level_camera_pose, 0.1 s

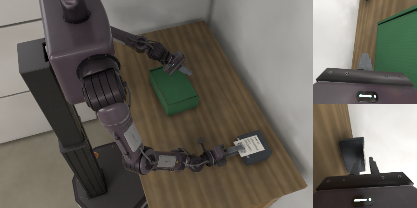R 360 1161 556, 95 0 30, 0 -100 0, 25. L 164 1105 948, 81 58 -13, -59 77 -24, 0. Base. Camera 1235, 0 82 57, 100 0 0
R590790389595500530500400500025 L541776487581558487441577476000 B500500500

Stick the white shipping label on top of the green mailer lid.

R590790389595500530500400500000
